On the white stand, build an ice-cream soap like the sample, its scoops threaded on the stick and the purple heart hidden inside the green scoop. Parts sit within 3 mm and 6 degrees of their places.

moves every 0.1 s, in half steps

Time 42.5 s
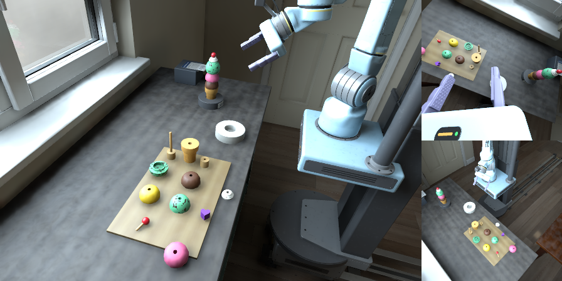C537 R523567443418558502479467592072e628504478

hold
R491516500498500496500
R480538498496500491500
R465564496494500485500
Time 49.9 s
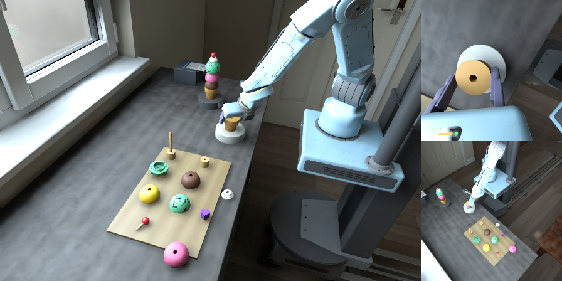C537 R530642471484588545594500534062e577528431

R505498503
R510496503
hold
R502500501
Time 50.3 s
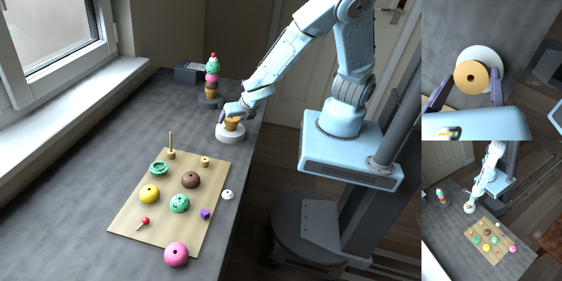C537 R531642471484588545594500534070e578528431

hold
hold
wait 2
R503474490
R503452479500496500494e544468511
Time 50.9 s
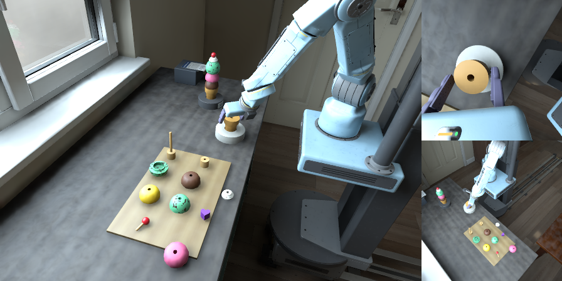C537 R531640471484588545594500533070e580526432

R481452469499478502500e540472511
R451466456500458500487e522482515
R432478454500446500500e501492514
R424490452500438500492e485500514
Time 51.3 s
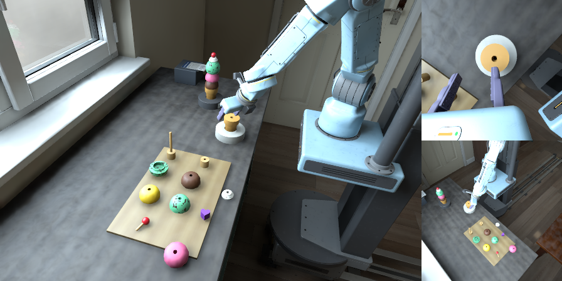C537 R523632462472588539581500558057e585522435

R419496452500434500500e475504520
R417498451500432500491e467504530
R417500451499432502500
R417500451497432501491
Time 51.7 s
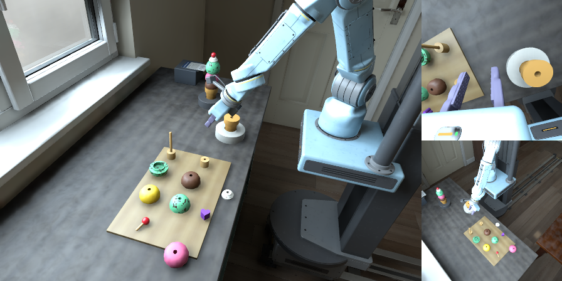C537 R505631451456587521543500590042e578523441

R424502452498434499500
R426502456498438499492e445514565
R429506455497442501500
R429512455497444501500
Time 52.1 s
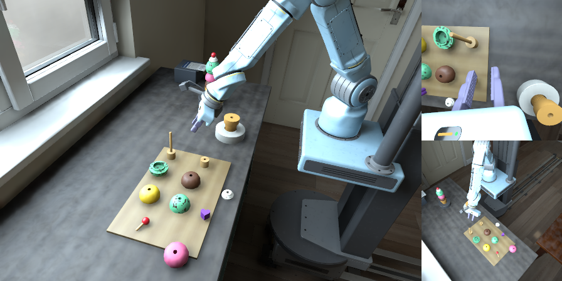C537 R488631441451587498497500600028e565526455

R437518464497452501500
R452522475497468501500
R471522486500484500500
R488514493500494500500
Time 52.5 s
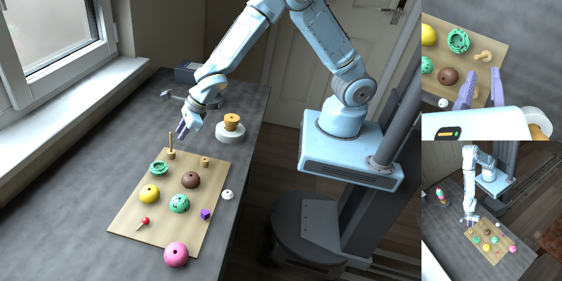C537 R478635435453587486472500596028e554534466

hold
hold
R489516496
R477532492500500500496
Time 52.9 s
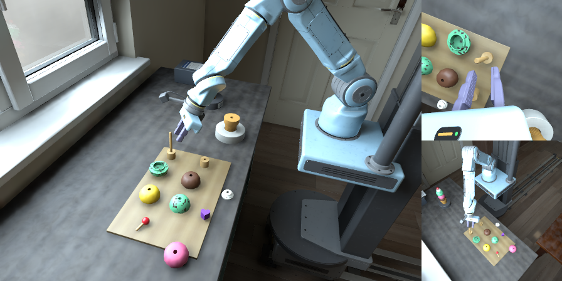C537 R476636435453587486471500596028e552536466

R474540490
R481536489500500500489
R489528487
R495518484
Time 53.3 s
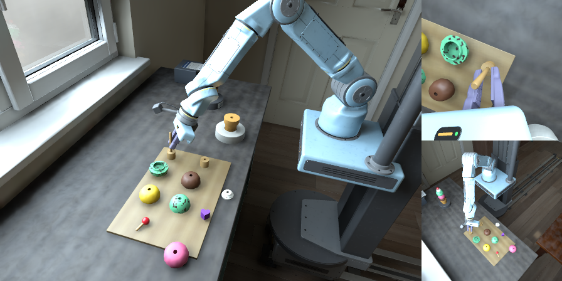C537 R472644432453587486471501596015e547542463

R500508488
hold
hold
R500500500500500500491
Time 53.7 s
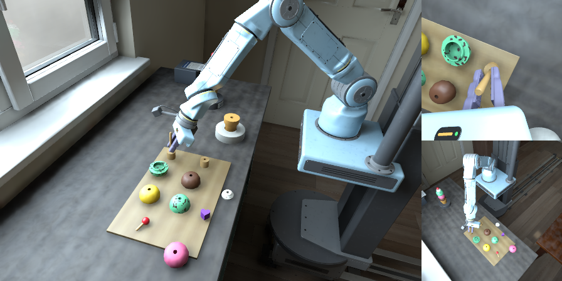C537 R472645431453587486471501596015e547543461

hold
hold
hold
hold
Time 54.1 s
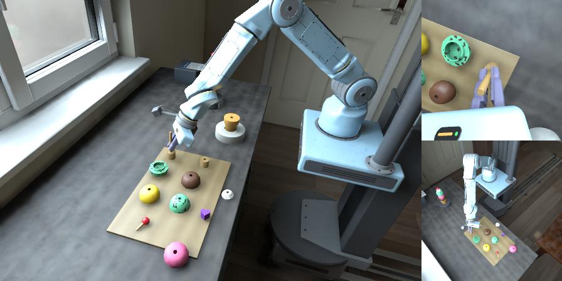C537 R472645431453587486471501596006e547543461

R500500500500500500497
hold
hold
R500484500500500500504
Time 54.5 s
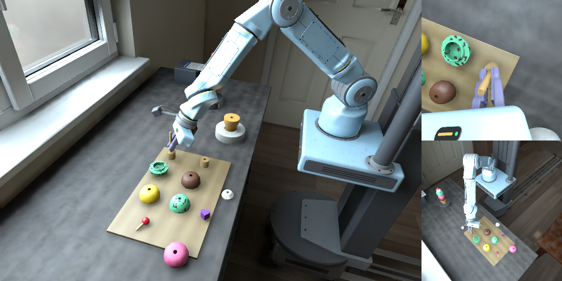C537 R472645431453587486472501596006e547543461

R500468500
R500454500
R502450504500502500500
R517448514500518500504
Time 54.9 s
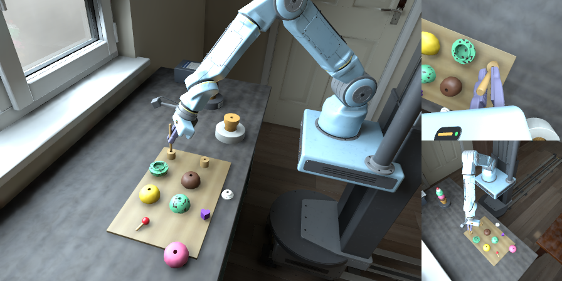C537 R472636431453587486472500596008e550538465

R537452528500538500500
R553464537500552500500e569450431
R561476546502560501500
R565484548502564501500
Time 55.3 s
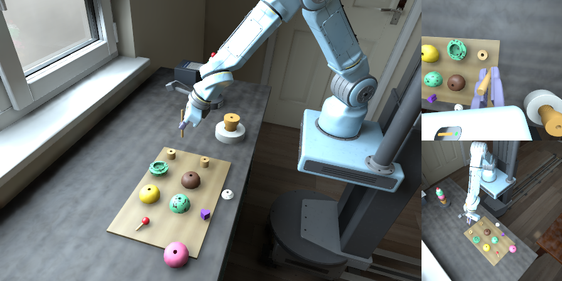C537 R483628439451587503507501600007e564528453

R568486550502568501504
R570488551502568501500
R571490549503568499500
R573490550503568499500
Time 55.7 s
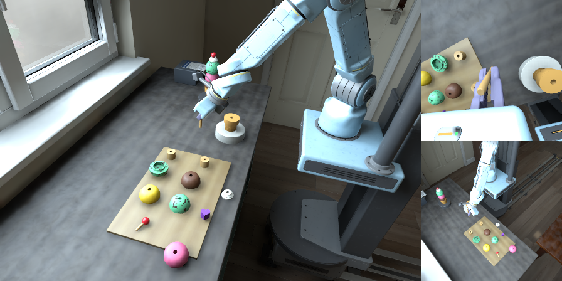C537 R498626450458587526555501584006e576524441

R573490550502568501500
R572490548502568501500
R568492546501564498500
R555494536501550498500
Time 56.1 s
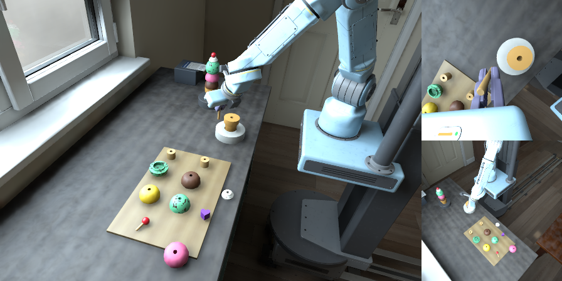C537 R513624460476587543588501547006e582522438

R537496523500534500500
R519498511500518500500
hold
hold
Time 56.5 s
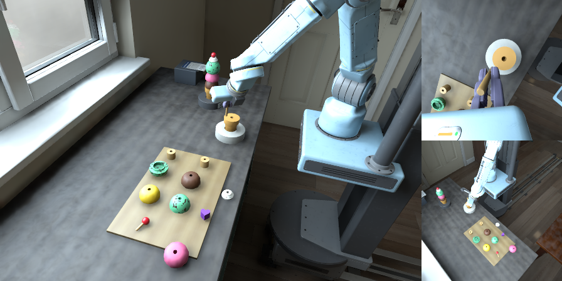C537 R518623463483587546595501532006e584521438

hold
R513504514
R526506526
R530510528e510496499
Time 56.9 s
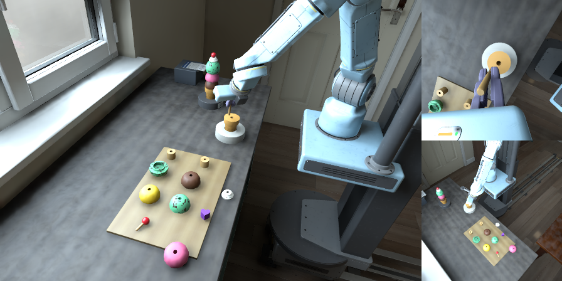C537 R522624467483587546595501532006e585520439

R524516523e504502493
R514522512e494508490
R504520505e488510489
R500514500e491508492
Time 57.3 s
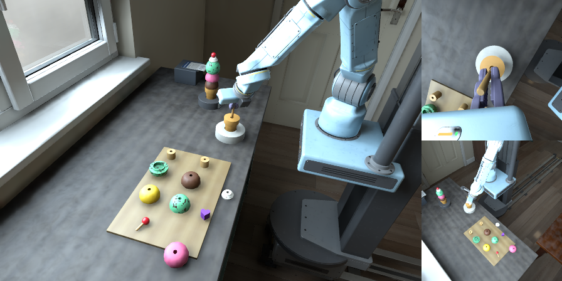C537 R524629469483587546595501533006e584521437

Re497504498
hold
hold
R500514500
R500530500
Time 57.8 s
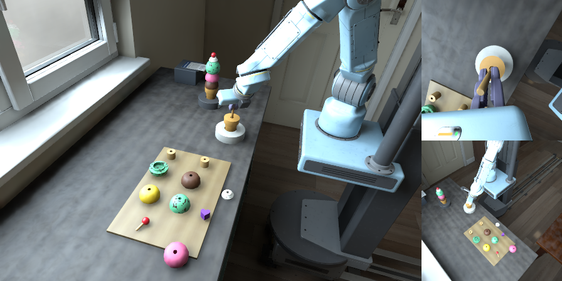C537 R525630469483587546594501533006e583522436

R500530500
R502518501
R500508500
R500504500
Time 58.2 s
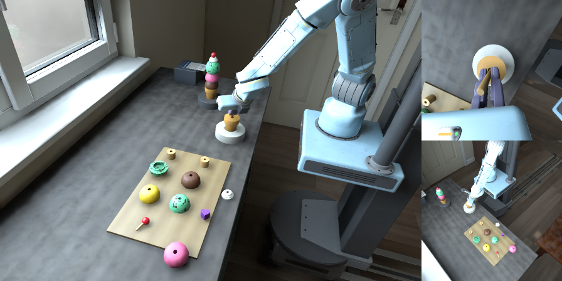C537 R524635469483587546594501533006e580525434

hold
hold
R500500500502500501510
R500500500502500501508
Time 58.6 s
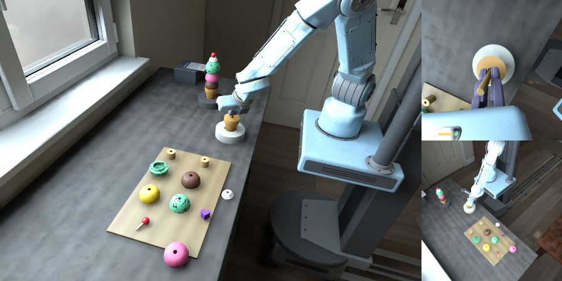C537 R524635469483587546595501533007e580525434

hold
hold
R502500501501500498508
R506498501
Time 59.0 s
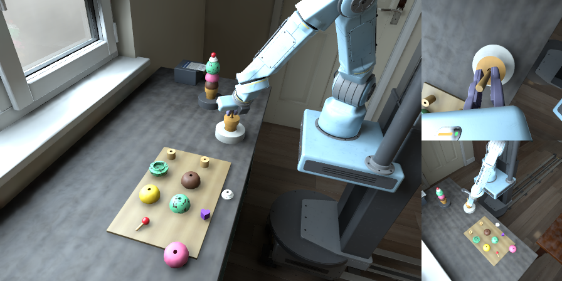C537 R525635469483587546595501533015e580525433

R508496502
R506498501
R502500501
hold
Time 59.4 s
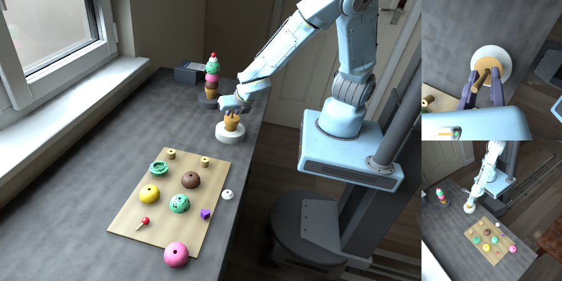C537 R526634469484587547595500533023e581525434

hold
hold
hold
hold
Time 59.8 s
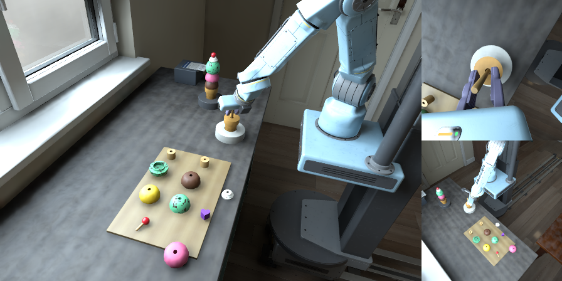C537 R526634470484587547595500533023e581525434

hold
R505476487
R507456472500498500506
R493460455497480501500
